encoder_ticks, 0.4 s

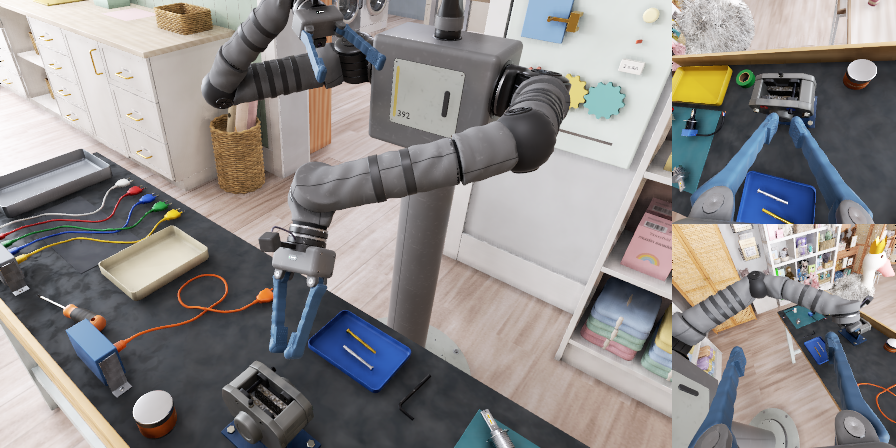R joints 71 43 -18 142 -110 94 1, 342 -57 442, 34 84 -41, 93 -38 -1, 124. L joints 101 14 -113 73 -140 81 37, 764 115 143, 62 23 -75, -5 -94 -33, 18. Camera 1121 455 735, -66 -46 -59, -58 82 1
2858,2532,1849,3662,792,3122,2057,124,3193,2211,766,2883,449,2969,2467,18

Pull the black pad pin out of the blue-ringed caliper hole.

2858,2532,1849,3662,792,3122,2057,124,3170,2151,711,2822,412,2974,2437,18
